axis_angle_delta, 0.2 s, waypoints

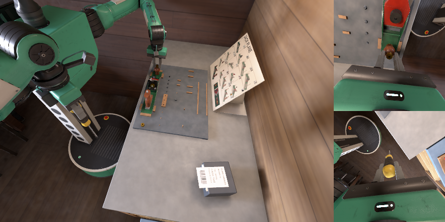R 375 -255 335, 0 1 -100, 94 -35 -1, 28. L 408 329 89, 0 0 -100, -99 -13 0, 25. Base. Camera 694 -435 716, -15 57 -81, 95 31 4

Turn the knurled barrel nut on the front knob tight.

right position: 0.0 0.0 0.0; rotation: 0.91 -0.40 -0.04 0.1; gripper: 0.0
left position: 0.0 0.1 0.0; rotation: -0.01 0.07 -1.00 1.3; gripper: 0.0
base: 0.0 0.0 0.0
